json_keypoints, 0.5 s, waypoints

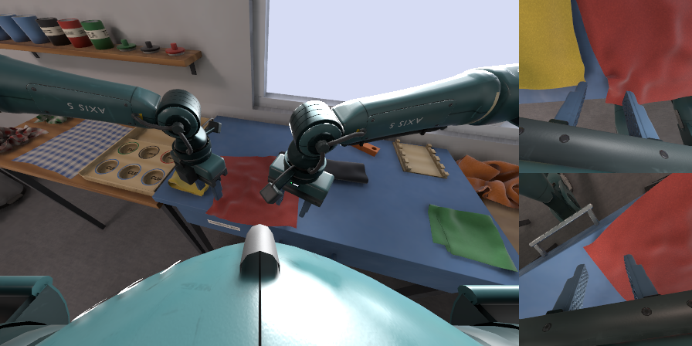R 317 -73 856, 0 2 -100, 52 85 2, 49. L 364 128 852, 0 -1 -100, -53 -85 0, 49. Base. Head 0 49. Camera 107 0 1209, 66 0 -75, 0 -100 0
{"right": {"points": [317.1, -75.5, 975.6, 299.0, -102.6, 855.1, 335.1, -44.0, 856.2]}, "left": {"points": [363.8, 128.5, 971.5, 345.7, 98.8, 851.7, 382.1, 156.8, 851.4]}, "base": [0.0, 0.0, 0.000], "head": [0.002, 0.851]}

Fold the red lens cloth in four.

{"right": {"points": [343.1, -102.4, 999.0, 310.5, -110.7, 878.3, 376.6, -82.5, 879.9]}, "left": {"points": [400.0, 143.8, 993.7, 366.9, 126.1, 874.2, 432.9, 153.7, 873.3]}, "base": [-0.1, -0.2, 0.000]}
